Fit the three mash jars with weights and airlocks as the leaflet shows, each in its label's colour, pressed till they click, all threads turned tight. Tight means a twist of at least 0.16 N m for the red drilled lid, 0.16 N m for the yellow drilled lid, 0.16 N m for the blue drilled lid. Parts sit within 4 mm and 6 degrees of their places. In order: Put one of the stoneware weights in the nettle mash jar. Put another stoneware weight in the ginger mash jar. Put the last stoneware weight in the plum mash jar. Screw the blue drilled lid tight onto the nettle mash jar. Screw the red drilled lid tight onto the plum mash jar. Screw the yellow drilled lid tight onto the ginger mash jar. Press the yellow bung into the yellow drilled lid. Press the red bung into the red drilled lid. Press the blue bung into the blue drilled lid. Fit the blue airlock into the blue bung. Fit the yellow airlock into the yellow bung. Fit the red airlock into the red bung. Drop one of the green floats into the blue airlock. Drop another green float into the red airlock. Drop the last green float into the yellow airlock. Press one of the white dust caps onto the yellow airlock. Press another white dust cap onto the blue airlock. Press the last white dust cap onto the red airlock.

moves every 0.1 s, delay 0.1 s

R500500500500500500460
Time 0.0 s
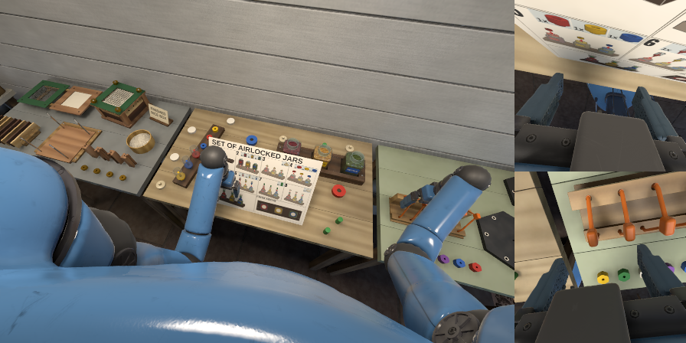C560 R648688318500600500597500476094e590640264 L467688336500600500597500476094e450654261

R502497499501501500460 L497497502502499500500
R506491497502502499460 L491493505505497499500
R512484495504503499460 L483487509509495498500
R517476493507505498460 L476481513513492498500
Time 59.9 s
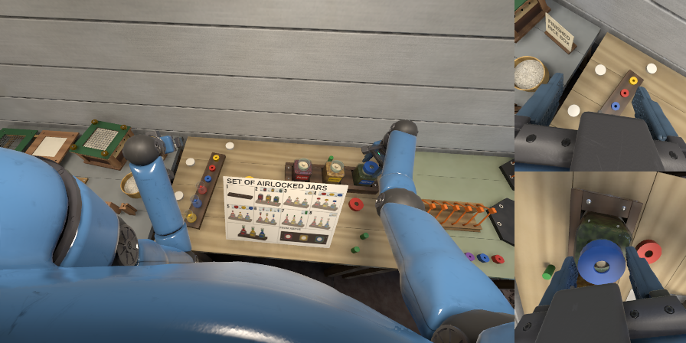C560 R619692364499600500538500407066e585622293 L419646361482574564596500527094e447654264

R500499499500445500500
R500499499500445500500
R500500500500446500500
R500500500500445500500
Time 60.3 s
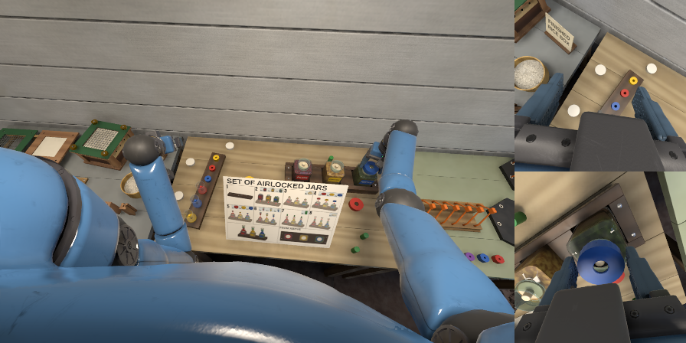C560 R619692364500600500594500466066e585622293 L419646361482574564596500527094e447654264

R500499500500445500500
R500499500500445499500
R500499500500445499500
R500500499499447500500
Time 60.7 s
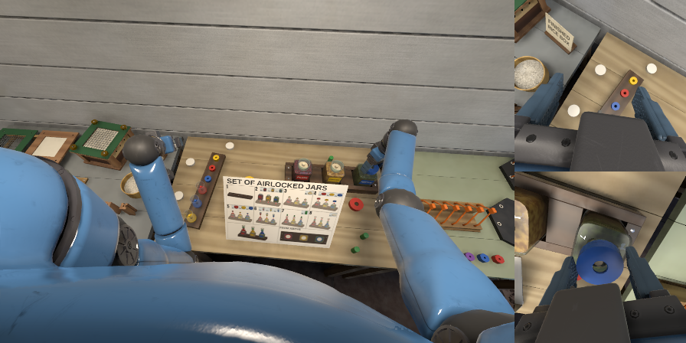C560 R619692364501600500588499548066e584622293 L419646361482574564596500527094e447654264

R500500499500464500500
R500499500500486500500
hold
R500500500
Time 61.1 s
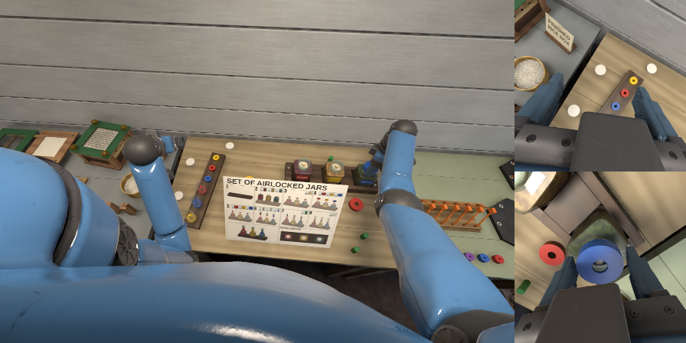C560 R619691364501600500559500581066e584622293 L419646361482574564596500527094e447654264

R500500500500501500486
hold
hold
hold
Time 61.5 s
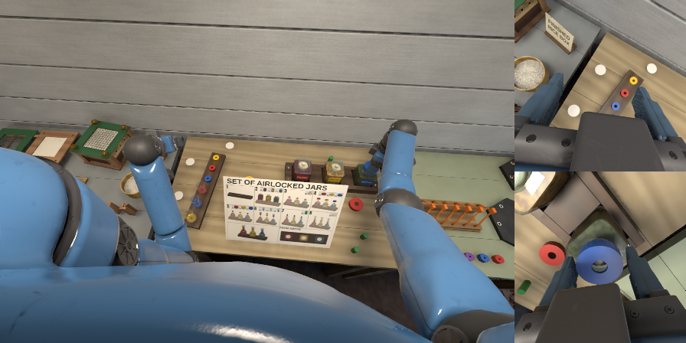C560 R619692364501600500560500580066e584622293 L419646361482574564596500527094e447654264

hold
hold
R500500500500501500500
R500500500500517500494
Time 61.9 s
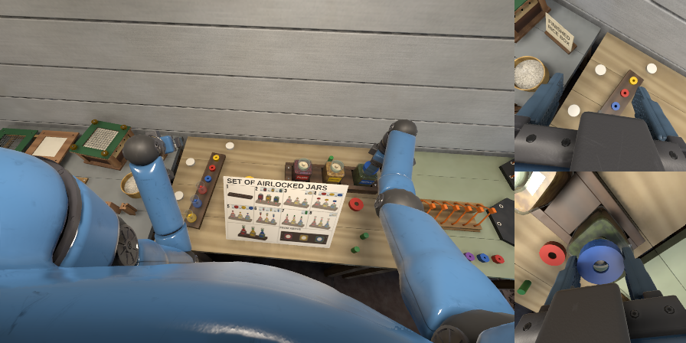C560 R619692364501600500560500580057e584622293 L419646361482574564596500527094e447654264

R500500500500538500500
R500500500500548500500
R500500500500550500500
R500500500500551500500
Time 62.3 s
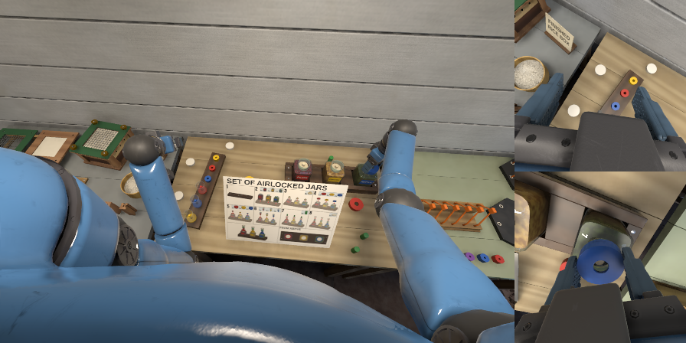C560 R619692364500600499597500526057e584622293 L419646361482574564596500527094e447654264

R500500500500551500500
R500500500500550500500
R500500500500550500500
R500500500500551500500
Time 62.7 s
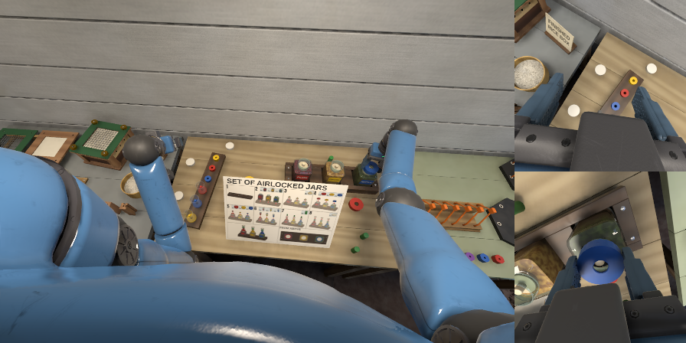C560 R619692364500600499587500451057e585621293 L419646361482574564596500527094e447654264

R500500500500551500500
R499500500500550500500
R499500500500550500500
R499500500500551500500
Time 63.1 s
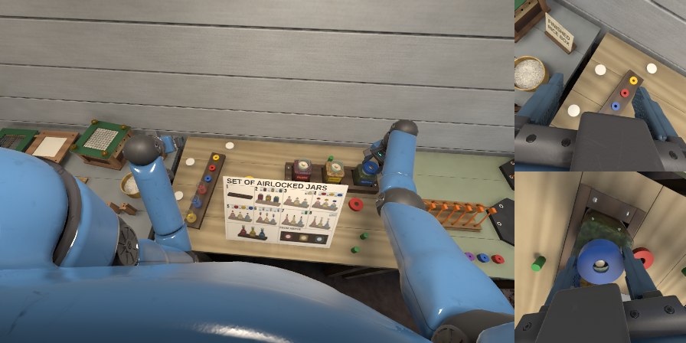C560 R619692364499600499536500407057e585621293 L419646361482574564596500527094e447654264

R499500501500551500500
R499500501500550500500
R500500501500550500500
R500500501500551500500
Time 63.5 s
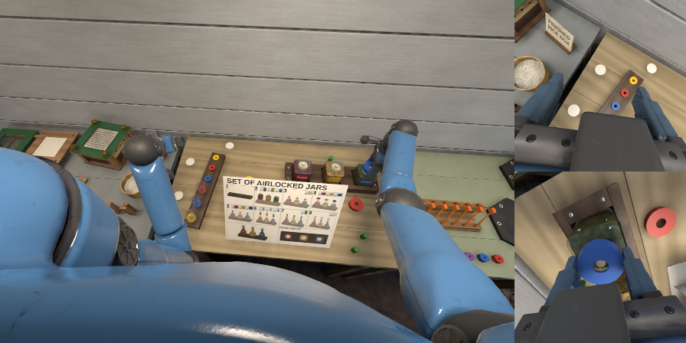C560 R619692364499600500461500408057e585621293 L419646361482574564596500527094e447654264

R500500501500550499500
R500500501500545500500
R500500501500540500500
R500500501500533499500
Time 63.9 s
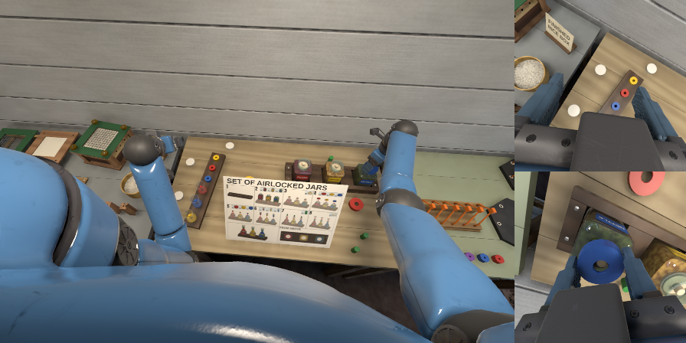C560 R619692364499600500407499463057e585622293 L419646361482574564596500527094e447654264

R500500501500526500500
R500500501500522500500
R500499501501521499500
R500499501500516500500
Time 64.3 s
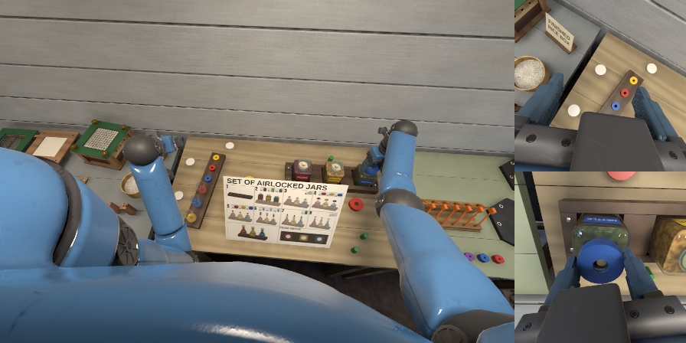C560 R619692364500600501400500491058e585622293 L419646361482574564596500527094e447654264

hold
hold
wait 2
R499499499
R499499498
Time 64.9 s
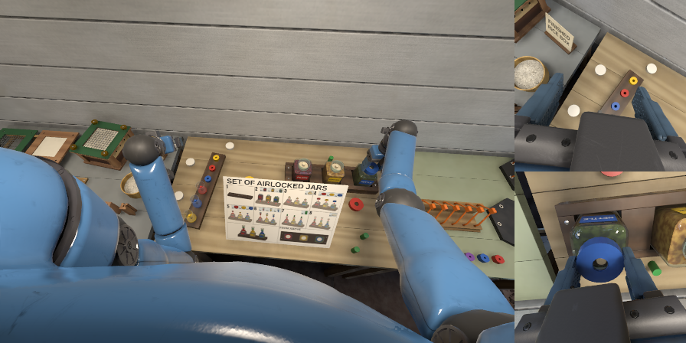C560 R619692364500600500400500500058e584622293 L419646361482574564596500527094e447654264

hold
hold
R499499498500502500519
hold
hold
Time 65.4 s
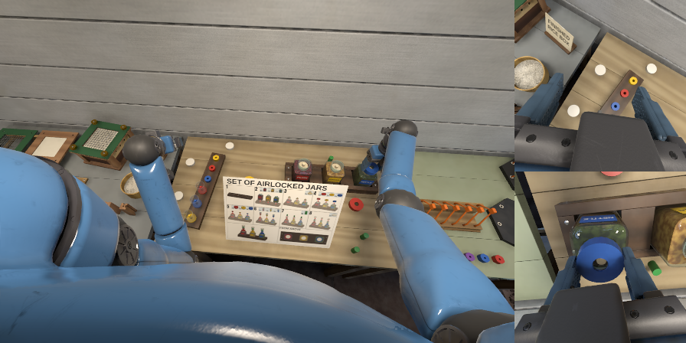C560 R619692364500600501400500500058e584622292 L419646361482574564596500527094e447654264

hold
hold
hold
hold
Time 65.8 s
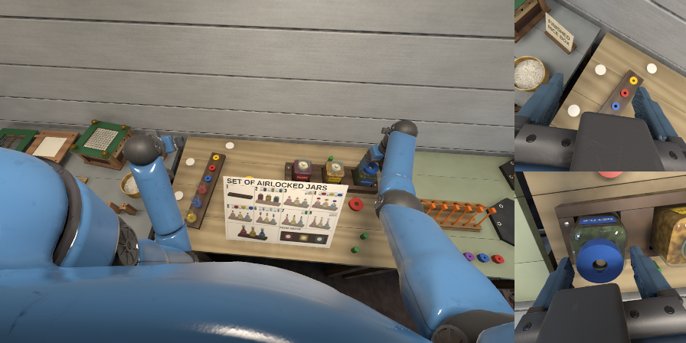C560 R619692364500600501400500502077e584622293 L419646361482574564596500527094e447654264

R500494500
R500487499500499500500
R502483494500490500500
R505483487500479500500
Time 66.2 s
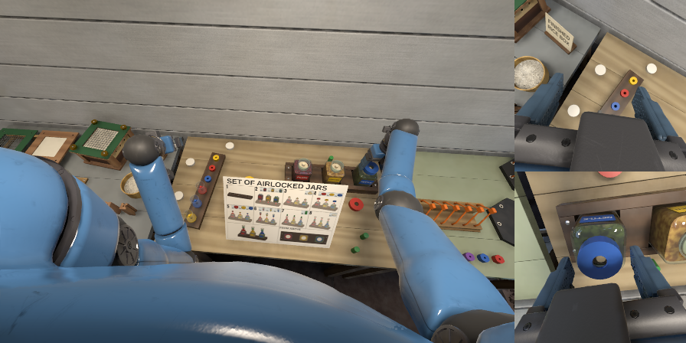C560 R619689364500600501400500501077e584623292 L419646361482574564596500527094e447654264

R508488480500467500500
R509494475500457500500
R509498474500453500500
R507500475499452500500
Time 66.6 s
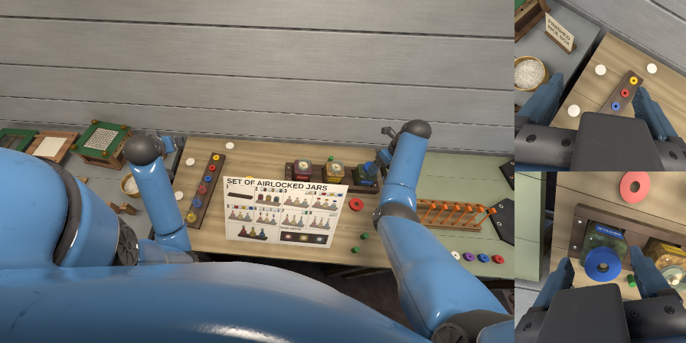C560 R622684356500600501411500455077e584629285 L419646361482574564596500527094e447654264

R505502477499451500500
R502504479500451500500
R499507482500452500500
R497510484500452500500
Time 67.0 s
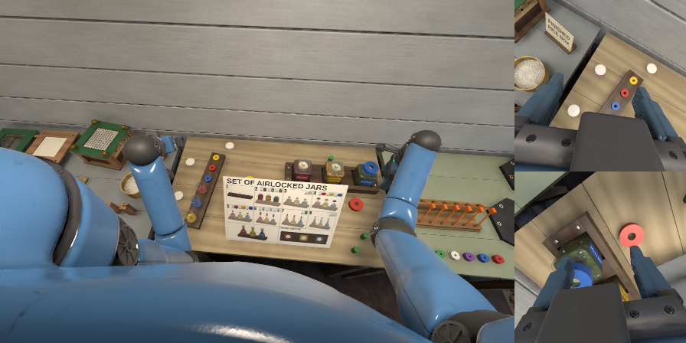C560 R624685345499600501465500406077e583635277 L419646361482574564596500527094e447654264

R494513487500451500500
R492515489500451500500
R489519491500452499500
R486522492500452499500
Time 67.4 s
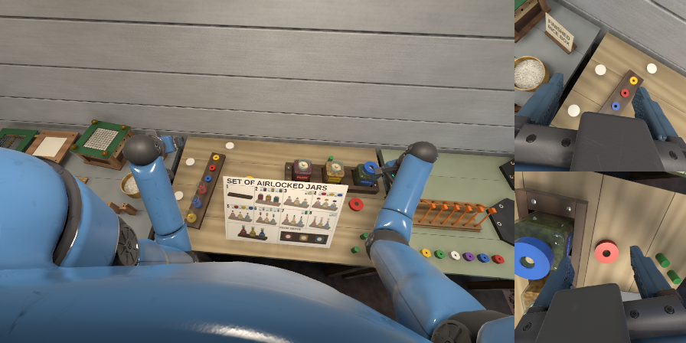C560 R622690339499600500538501408077e580640272 L419646361482574564596500527094e447654264

R483524493500452500500
R481526493500452500500
R481526494500455500500
R483523495500460500500
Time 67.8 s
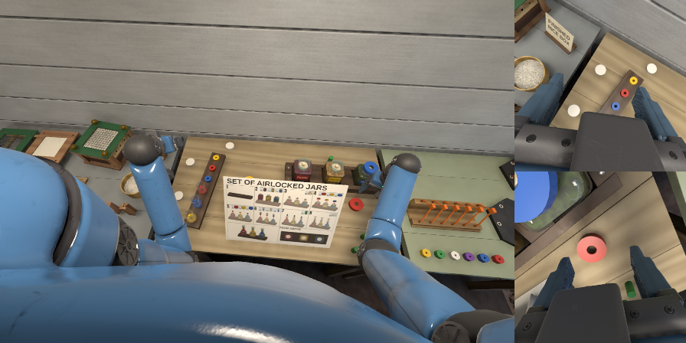C560 R615701336500600500591500458077e575644267 L419646361482574564596500527094e447654264

R486518496500469500500
R489514497500478500500
R495507499500487500500
R499502499
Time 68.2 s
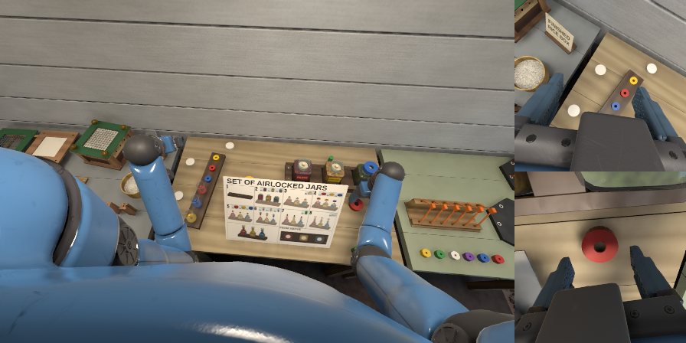C560 R608710334500600500600500506077e571646264 L419646361482574564596500527094e447654264

R500500500
hold
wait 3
R500499501
hold
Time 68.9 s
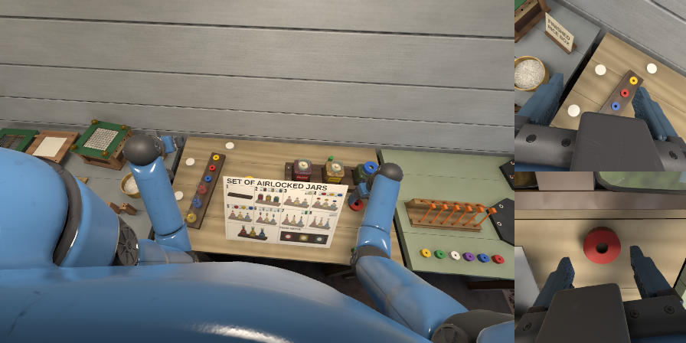C560 R608711334500600500600500510077e571646264 L419646361482574564596500527094e447654264

R500500500
hold
hold
R501505500
R501511499500499500500
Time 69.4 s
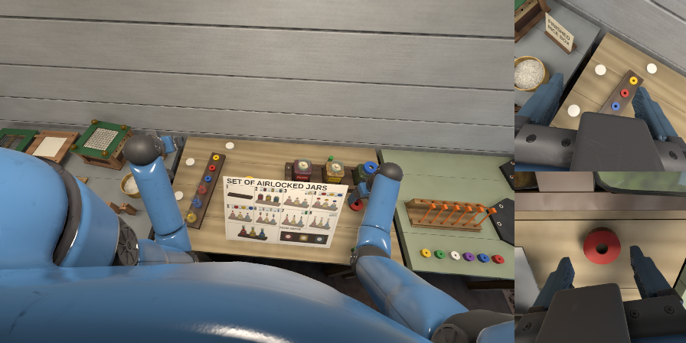C560 R608711335500600500600500509077e571646264 L419646361482574564596500527094e447654264

R501516499
R501518500500499499500
R501517500
R500514500
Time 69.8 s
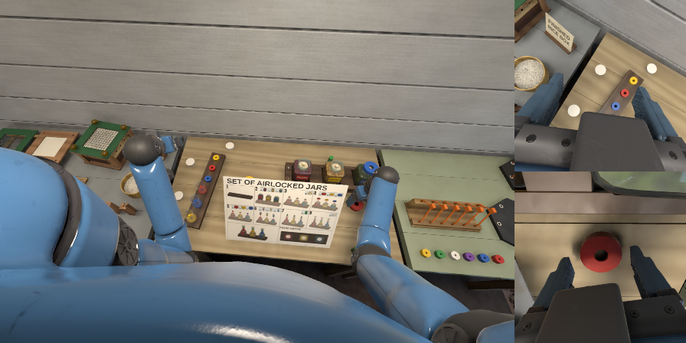C560 R609717334500600500599500511077e572645265 L419646361482574564596500527094e447654264

R500509500
R500506500
hold
hold
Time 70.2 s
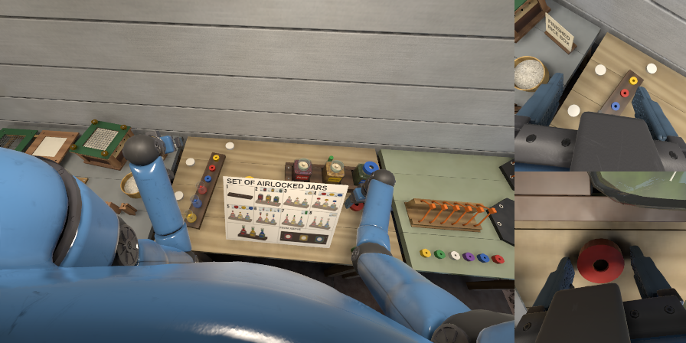C560 R609722335500600500599500511077e572645266 L419646361482574564596500527094e447654264

hold
R500500500500500500476
hold
hold
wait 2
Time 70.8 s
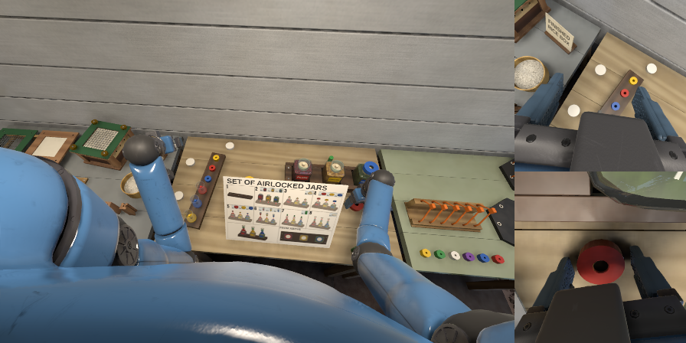C560 R609722335500600500599500511072e572645266 L419646361482574564596500527094e447654264

hold
hold
hold
R500496499500500500493
R500489499500500500504
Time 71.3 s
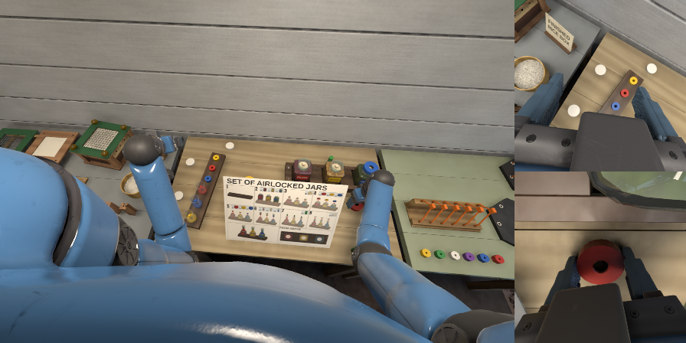C560 R609722335500600500599500511058e572645266 L419646361482574564596500527094e447654264

R497480501500496500500
R491471503500489500500
R483465506500477500500
R475461509499464501500
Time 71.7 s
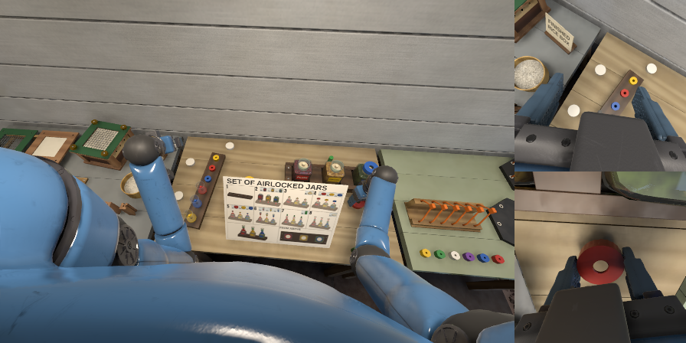C560 R607714335501600500598499519058e571646264 L419646361482574564596500527094e447654264

R469462512499457501500
R466465515500455500500
R465470517500454500500
R465474518499453500500
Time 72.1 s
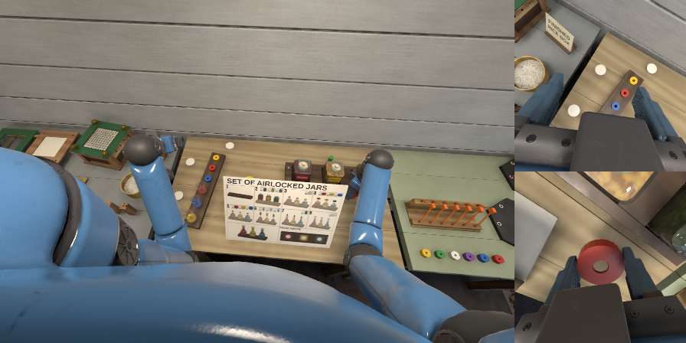C560 R592695341501600500562499578058e565646267 L419646361482574564596500527094e447654264

R465479520499453501500
R465483522500453501500
R464486524500453501500
R463488525500454500500
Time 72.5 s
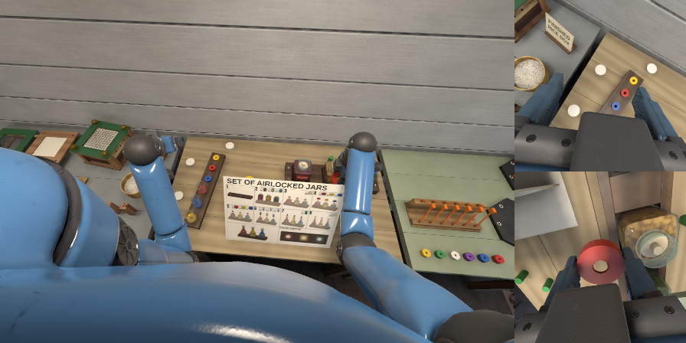C560 R578687349500600500504500600058e562643272 L419646361482574564596500527094e447654264

R463489526500454500500
R464490526500453501500
R466491524500456501500
R469492522501460500500
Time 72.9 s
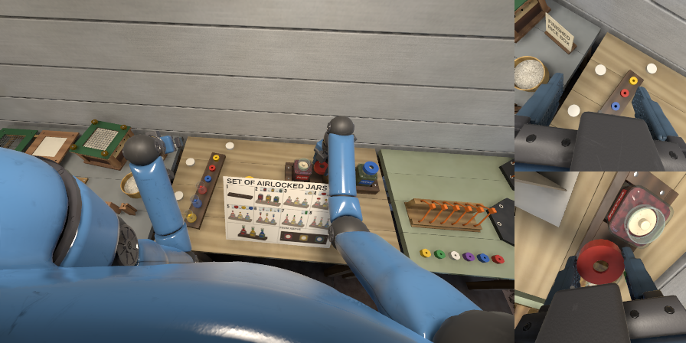C560 R562683361500600499437501577058e557638283 L419646361482574564596500527094e447654264

R474493518501468500500
R481495513500476501500
R489497508500485501500
R496499503
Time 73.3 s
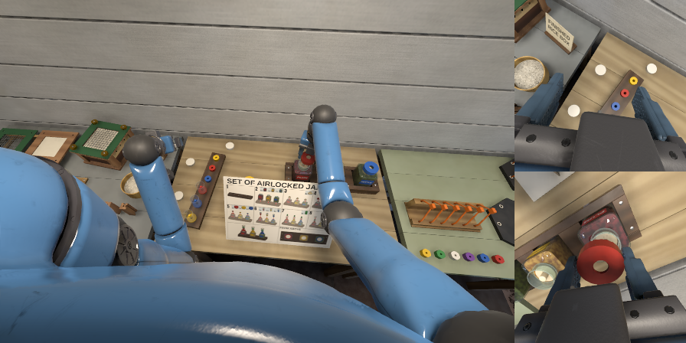C560 R550680369500600499407500537058e552632290 L420646361482574564596500527094e447654264

R499499501
hold
hold
R501506499501500500500
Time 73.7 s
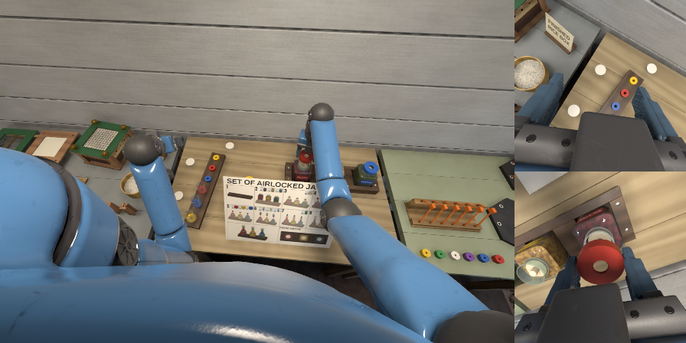C560 R549680370500600500405500532058e552631291 L419646361482574564596500527094e447654264

R501514499
R501518499
R501518500
R501516500
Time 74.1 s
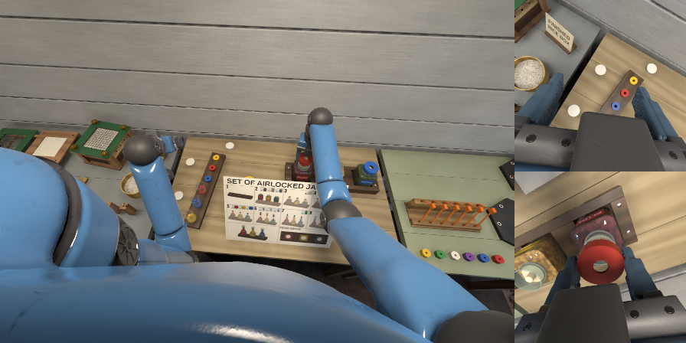C560 R550685370500600500405500532058e552632290 L419646361482574564596500527094e447654264

R500513500
R500509499
R500504500501504500500
R500502500500524500500
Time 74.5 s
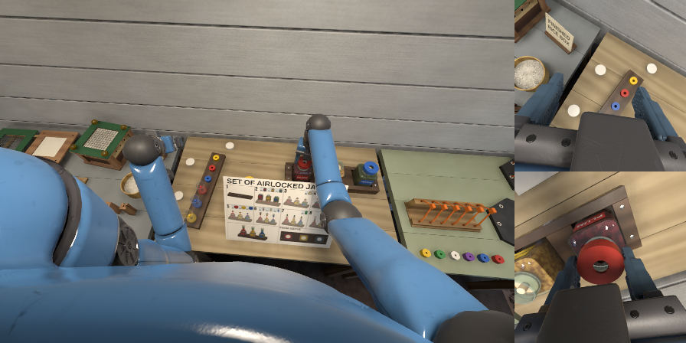C560 R550691370500600501405500532058e552632289 L419646361482574564596500527094e447654264

R500501500500545499500
R500501500500554499500
R500501500500556500500
R500501499500556500500
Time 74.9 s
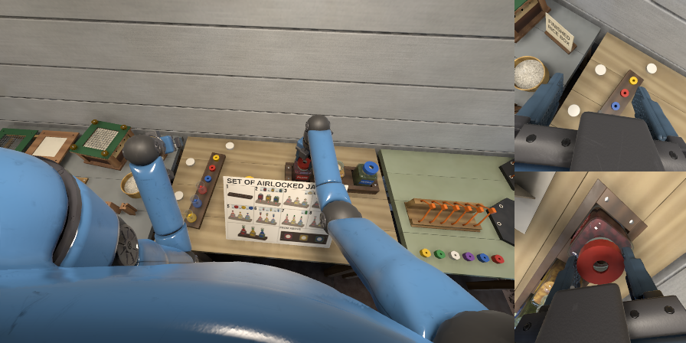C560 R550691370500600501438500578058e552632290 L419646361482574564596500527094e447654264

R500501499500556500500
R500501499500556500500
R500501499500557500500
R500501499500557500500
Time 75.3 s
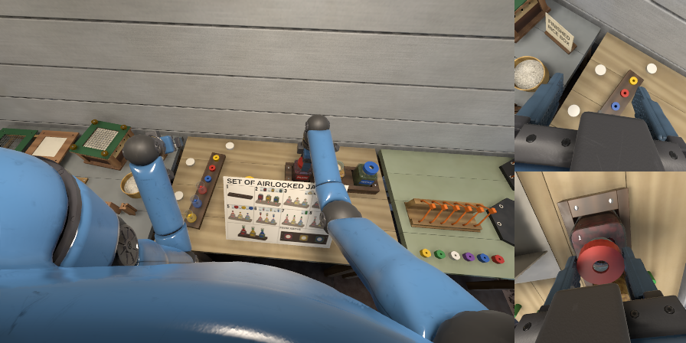C560 R550691370501600500519500598058e552632290 L419646361482574564596500527094e447654264

R500501499500556500500
R500501499500556500500
R500501499500556500500
R500501499500556500500
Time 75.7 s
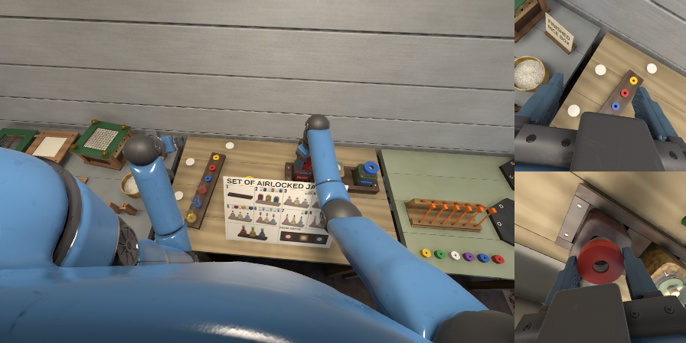C560 R550691370501600499587500549058e552632290 L419646361482574564596500527094e447654264

R500501499500557500500
R500501499500557500500
R499501499500556500500
R499501499500556500500
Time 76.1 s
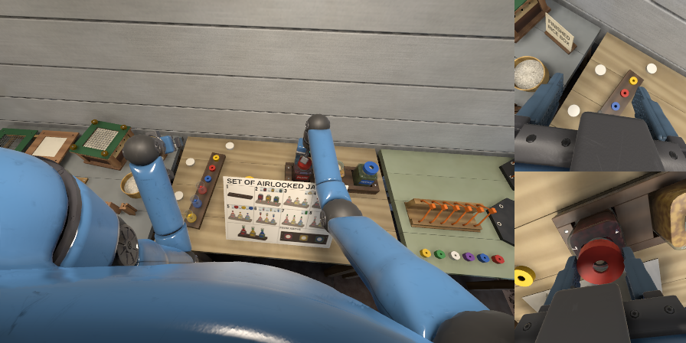C560 R550691370500600499589500455058e552631290 L419646361482574564596500527094e447654264

R499502499500556500500
R499502499500557500500
R499502499501557500500
R499502499500556500500
